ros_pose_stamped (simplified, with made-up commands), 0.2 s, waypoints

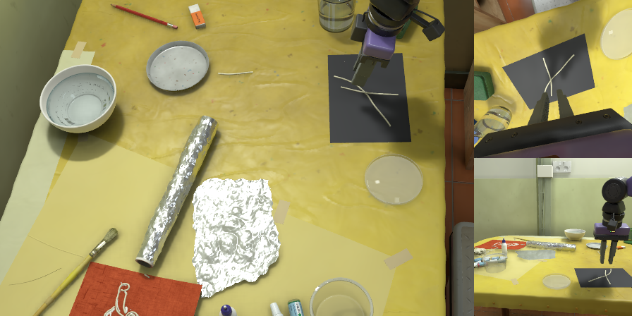R 356 533 803, 1 21 -98, -100 4 0, 20. Camera -418 543 1789, 49 17 -85, 15 -98 -10
pose: {position: {x: 0.3564, y: 0.5325, z: 0.8030}, orientation: {x: -0.690, y: 0.715, z: 0.074, w: 0.078}}
gripper: {position: 0.0200}

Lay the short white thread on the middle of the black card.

pose: {position: {x: 0.3700, y: 0.6311, z: 0.8055}, orientation: {x: -0.694, y: 0.713, z: 0.069, w: 0.072}}
